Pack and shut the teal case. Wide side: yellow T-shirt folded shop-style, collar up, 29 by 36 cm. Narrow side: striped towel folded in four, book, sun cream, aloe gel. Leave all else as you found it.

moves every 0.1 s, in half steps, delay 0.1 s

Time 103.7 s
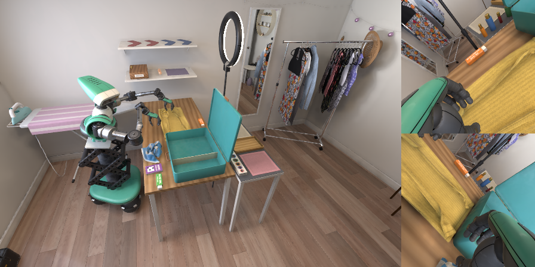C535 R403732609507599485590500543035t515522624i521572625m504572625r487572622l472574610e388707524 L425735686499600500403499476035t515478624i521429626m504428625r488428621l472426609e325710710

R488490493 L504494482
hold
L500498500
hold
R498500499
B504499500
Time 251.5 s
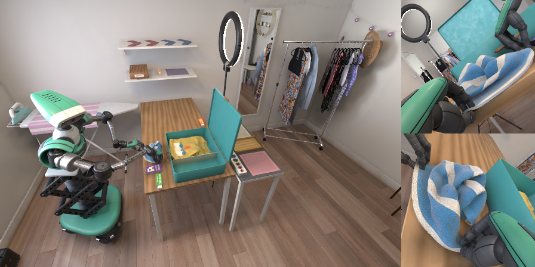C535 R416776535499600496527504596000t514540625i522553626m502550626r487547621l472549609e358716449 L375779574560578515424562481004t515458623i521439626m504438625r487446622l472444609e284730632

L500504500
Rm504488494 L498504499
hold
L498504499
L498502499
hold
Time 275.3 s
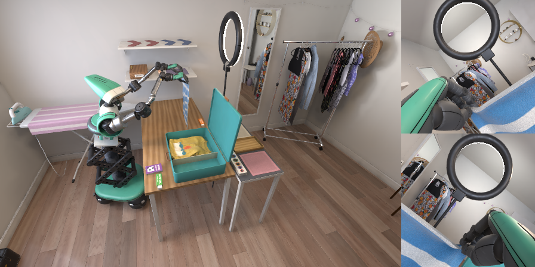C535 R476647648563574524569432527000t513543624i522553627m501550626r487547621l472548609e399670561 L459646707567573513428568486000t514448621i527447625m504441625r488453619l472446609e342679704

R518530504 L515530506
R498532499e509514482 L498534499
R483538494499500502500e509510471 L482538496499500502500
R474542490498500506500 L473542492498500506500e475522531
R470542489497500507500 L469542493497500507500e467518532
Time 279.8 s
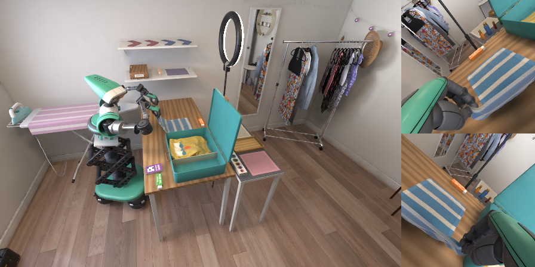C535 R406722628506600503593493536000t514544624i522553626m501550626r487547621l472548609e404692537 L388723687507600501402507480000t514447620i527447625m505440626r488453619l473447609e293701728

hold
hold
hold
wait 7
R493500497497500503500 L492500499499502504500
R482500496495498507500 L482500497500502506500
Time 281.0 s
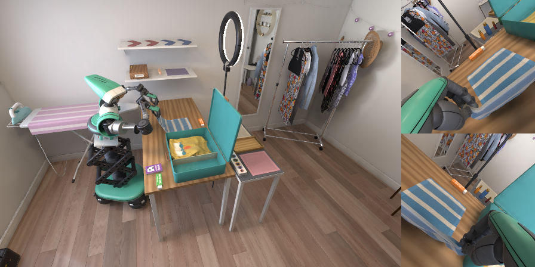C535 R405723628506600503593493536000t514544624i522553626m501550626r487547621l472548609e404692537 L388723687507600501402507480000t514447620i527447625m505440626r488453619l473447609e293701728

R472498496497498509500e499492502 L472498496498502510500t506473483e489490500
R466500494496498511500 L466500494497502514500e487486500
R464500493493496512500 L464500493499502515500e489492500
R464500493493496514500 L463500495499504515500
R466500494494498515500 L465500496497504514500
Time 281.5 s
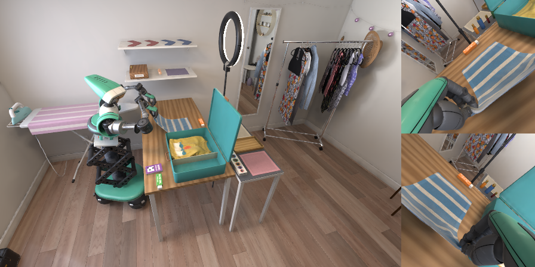C535 R398723627497600499592503538000t514544624i522552626m501550626r487547621l472548609e404690538 L381723685497600500402497482000t514447620i527446625m505440626r488453619l473447609e291700727

R466500494495498513500 L466500494496502516500
R464500493493496512500e499484504 L464500493498502516500
R465502491493496512500e496476500 L466500494499504515500
R470500493496498511500e497486501 L472500496498502512500
R478498496497498509500e500494500 L478498496497502507500
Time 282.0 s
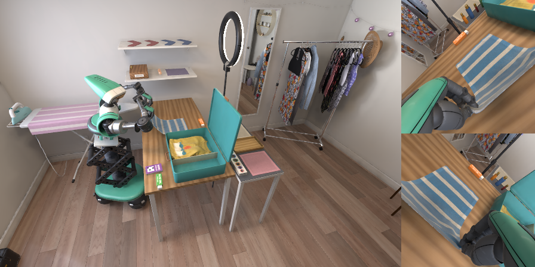C535 R388723625485599493590516540000t514544623i522552626m501550626r487547621l472548609e404688540 L371723684484599498402483485000t514447620i527446625m505440626r488453619l473447609e288699727

R490500498 L488500498499502504500
hold
hold
hold
hold
hold
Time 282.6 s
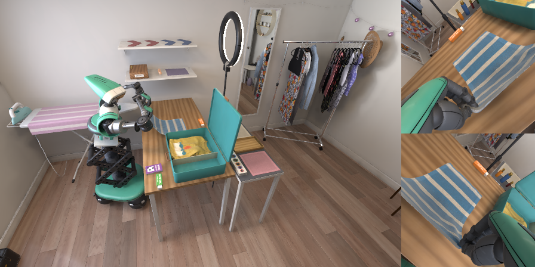C535 R385723624481598491589521540000t514544623i522552626m501550626r487547621l472548609e404687540 L368723683480598497403480486000t514447620i527446625m505440626r488453619l473447609e287699727

R511500504 L511498504
R524500509 L524498509
R538500512501502498500 L537500516500498500500
R548500516 L544502519501498498500
R549502518 L549502518
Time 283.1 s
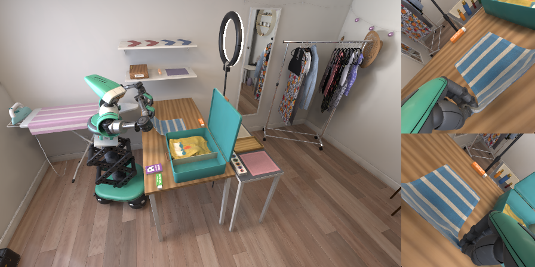C535 R391723626482598492590520540000t514544624i522552626m501550626r487547621l472548609e404687540 L374723685480598497403480486000t514447620i527446625m505440626r488453619l473447609e291699727

R549502518501500498500 L549502518501500498500
R549502516501500496500 L546502519501498496500
R549504516 L547502517
R547504517501502498500 L547502517
R547504517501502498500e500496504 L547504517
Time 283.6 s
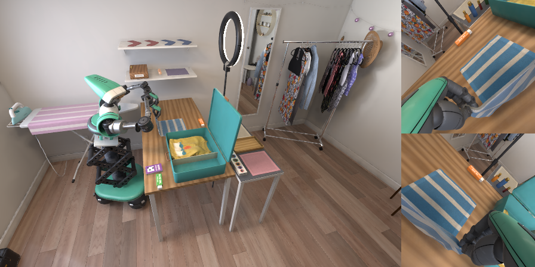C535 R404724631483598492590519539000t514544624i522552626m501550626r487547621l472548609e405689542 L387724690482598497403481485000t514447620i527446625m505440626r488453619l473447609e301701727

R548506516e500498504 L545504517499500497500
R546506515 L545504517
R546508515501502498500 L545508517501498496500e526496495
R546512515 L545512517
R546516515501500496500 L543514516
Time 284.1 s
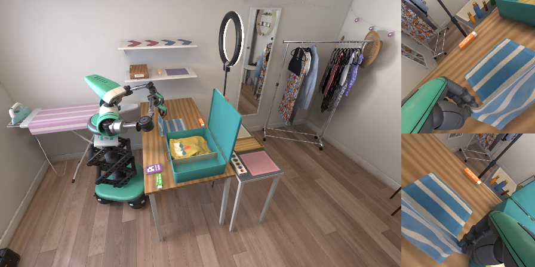C535 R416726636483598493591518538000t514544624i522552626m501550626r487547621l472548609e405690545 L400726695483599497403483484000t514447620i527446625m505440626r488453619l473447609e309701726

R546518513 L544518514
R546522513501502498500 L544520514501498498500
R546526515 L542524513
R544528514 L541526515
R545528512 L541528515
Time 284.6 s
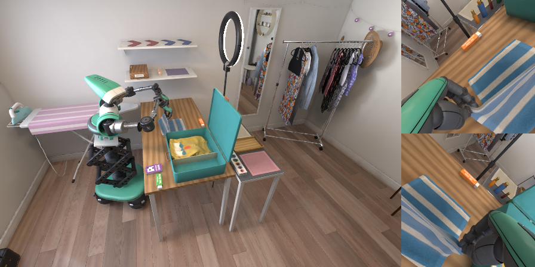C535 R428732640484599493591517538000t514544624i522552626m501550626r487547621l472548609e406693548 L412732699484599497403483483000t514447620i527446625m505440626r488453619l473447609e318703723

R542530513e500508511 L539528515
R542530513501502498500 L540528513501498498500
R543530512 L540528513
R541530511501500498500 L538530512
R541532511 L536530511501500498500
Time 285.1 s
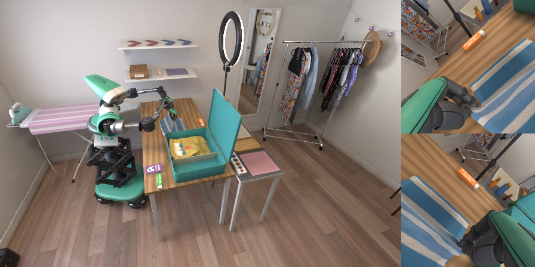C535 R440740644484599494591517537000t514544624i522552626m501550626r487547621l472548609e406696553 L423740703484599497403484482000t514447620i527446625m505440626r488453619l473447609e325705720

R538532512501500496500 L536530513
R536534511 L536530513
R539534510 L536534511501500498500
R539536510 L534536511
R536538511 L534536511499500497500e523508483
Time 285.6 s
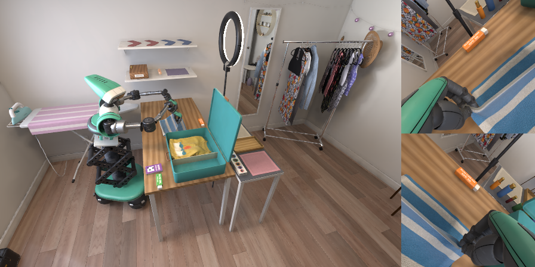C535 R450749647485599494591516537000t514544624i522552626m501550626r487547621l472548609e406701558 L433749706484599497403484483000t514447620i527446625m505440626r488453619l473447609e333709715

R533538510 L533536510e521506482
R531538507501500496500 L530536511501500496500
R531540507 L529538509
R530542507 L527538508
R528542506 L527540508501500498500
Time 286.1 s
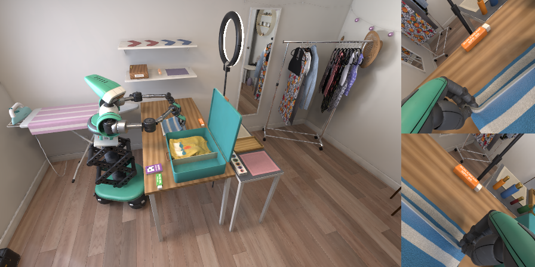C535 R458760650486599495591515538000t514544624i522552626m501550626r487547621l472548609e405706564 L442760708486599497403486483000t514447620i527446625m505440626r488453619l473447609e339711710

R525542507500502496500 L522540508501500496500
R519536505 L517534506
R514526503501500496500e497506509 L513526505
R506514500 L508512501501500498500
L502504501
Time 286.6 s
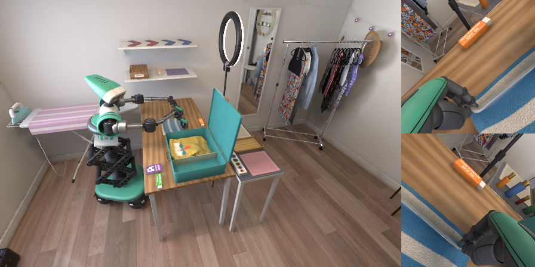C535 R464769651489599495592512537000t514544624i522552626m501550626r487547621l472548609e404710570 L447769710487599498402487483000t514447620i527446625m505440626r488453619l473447609e345715704

R500500500
hold
hold
R504504500499500504500 L504504500499500502500
R511508500497500507500 L510508502498500506500
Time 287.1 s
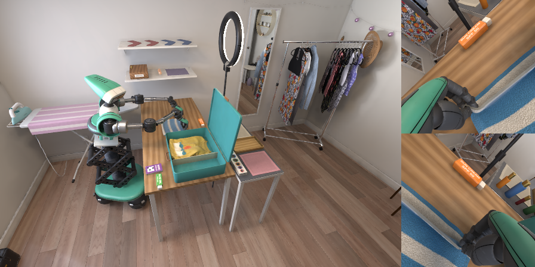C535 R464769651489599495592512537000t514544624i522552626m501550626r487547621l472548609e404710570 L447770710488599498402488483000t514447620i527446625m505440626r488453619l473447609e345715704

R515514499497500509500 L516512502498500510500
R518516498497500509500 L519516501498500512500
R516516497495500509500 L519514501498500510500
R511512498495500507500 L511510500500500506500
L502506501
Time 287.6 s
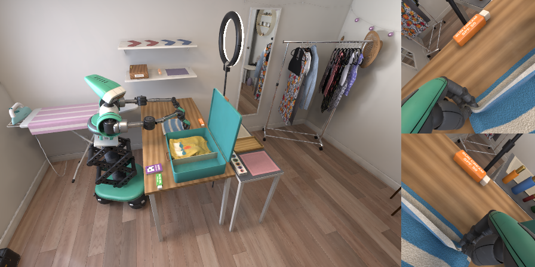C535 R468773651480598492590522537000t514544624i522551626m501550626r487547621l472548609e400711581 L451773710479598496404479483000t514446620i527446625m505440626r488453619l473447609e356713690

R502502501500500500500
hold
hold
Rt506536478i496475487l500501500 L501500503499500502500
Rt505525487i498484493m503494495r499506501l499506501 Lt504486491i493511495m500507496r500495501l499495500
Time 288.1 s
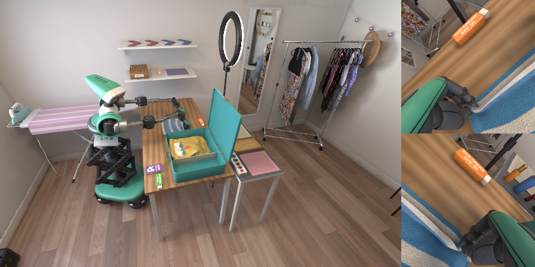C535 R468774651479597492590523537000t514544624i522551626m501550626r487547621l472548609e398711584 L451774710478598496404478483000t514446620i527446625m505440626r488453619l473447609e358712687

Rt502500498i499503499m502508499r500511501l498514502 Lt502510501i494496499m499498498r499484502l499492500
Rt501481501i500516499m501516499r499520501l500519501 Lt502528504i496487500m499491499r499481502l500487500
Rt503477501i502518500m501514499r500514500 Lt503531505i498484501m500490500r500487501l500490500
Rt501476502i501517499m503515499r501509499l501507499 Lt504530504i497485501m501492501r500491500l500491500
Rt500491501i500511499m503510499r501506499l501505499 Lt501511501r500495500l500493500
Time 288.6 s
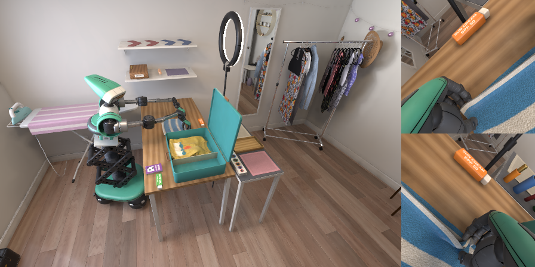C535 R468774651479597491590523537025t515527624i521568626m503567625r487566622l472568610e398711584 L451774711478597496404477483026t515473624i522432625m504431625r488434621l472433609e360711683

R500498500t500499500i500506498m503507499 Lt500501500i499499500m500499500
Rt500503500i500503499 L501498498t499496500i501503500m500501500
R501498503i499500500m501501500l500501500
Ri499498501m500499501 Lm500501500
R502498501i499497501m500498501
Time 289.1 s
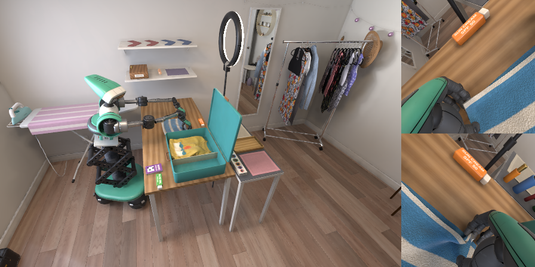C535 R469774651479597491590523537037t515523624i522575624m505575624r488571621l473572609e398711585 L451774710478597496404478483032t515477624i521430626m504430626r487430621l472427609e360711682

R504498500i499496501m500498501
Rm500498501
Ri499497500m499498500
Ri499497500m499498500
Ri499497500
R500498500i499497500 L500498500
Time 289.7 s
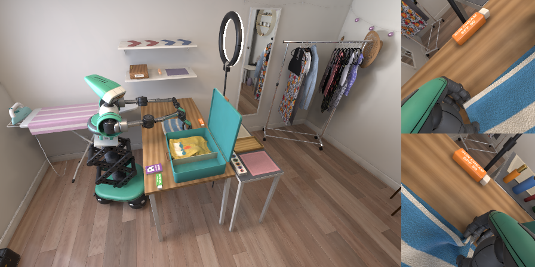C535 R469774651479597491590523537032t515524624i521571626m504570625r488571621l472572609e397711587 L451774710478597496404478483031t515476625i521430626m504430626r487430621l472427609e360711682

R500488500 L502488501e489502519
R502474501501500498500 L504474500501500498500e483500534
R502462501502500494500 L502464501501500496500e477496545
R500450500502500494500 L500452500502500494500e474492546
R495452496502500494500m501501500 L492452499500500494500e471494549
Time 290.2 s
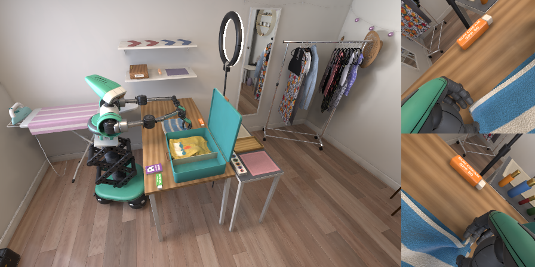C535 R470768651482598492591520537031t515524624i521569626m504569625r488571621l472572609e399709583 L452768711480598497404480483031t515476625i521430626m504430626r487430621l472427609e357710688

R493452497504500495500 L490452498500500494500
R484456496502500494500 L484456498500500494500
R478456496503500493500i500499499 L478458496501500492500
R470456495503500493500 L469458497501500492500
R464460493502500494500m500502500 L463460495500500494500
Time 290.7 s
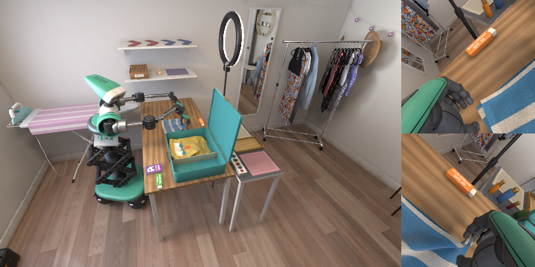C535 R466755651488599495592513537031t515524624i521569625m504569625r488571621l472572609e403705572 L448756710487599498402487483031t515476625i521430626m504430626r487430621l472427609e348709702

R466466494502500494500e510480463 L465466496500500494500
R474476495i500500501 L474476497
R486488497501498498500 L486488497501500498500
Ri500501500m500499500 L496496499
hold
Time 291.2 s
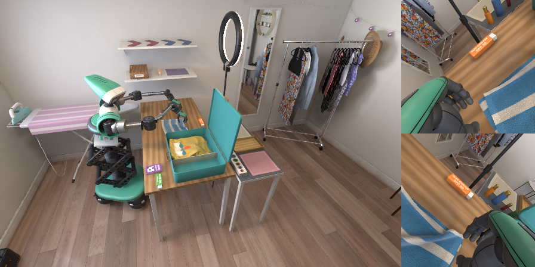C535 R460749650492600496592508538032t515524624i521569626m504571625r488571621l472572609e406701563 L442749709492600499402492482031t515476625i521430626m504430626r487430621l472427609e338708711

hold
hold
hold
B502498505
B507493519
B514486537
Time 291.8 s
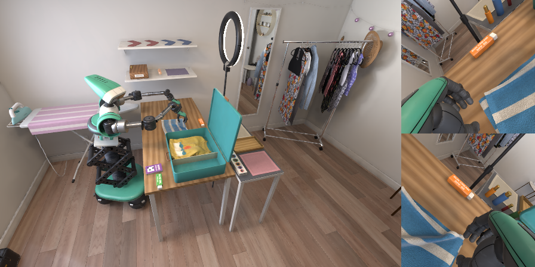C535 R460749651492600496592509539032t515524624i521570625m504570625r488571621l472572609e406701564 L441749711491600499402491481031t515476625i521430626m504430626r487430621l472427609e338708711

B520480550
L504502500 B523478556
B522480554
B517484543
B509491526
